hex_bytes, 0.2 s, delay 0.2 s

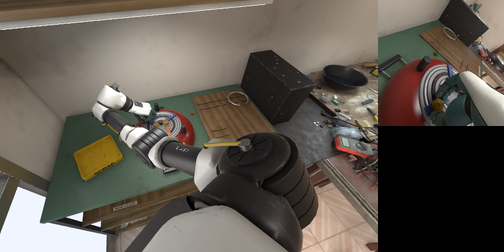R -218 601 530, 0 100 0, 93 0 38, 28, tips 15 25 125, 24 68 125, 6 69 125, -10 40 66, -21 39 60. Base. Head -51 51. Camera 732, 0 78 63, 100 0 0

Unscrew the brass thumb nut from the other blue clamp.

8008008008007FF7F5CF87FE8478017FA7BA7FA8007C67FE800800800800800800800800800800800
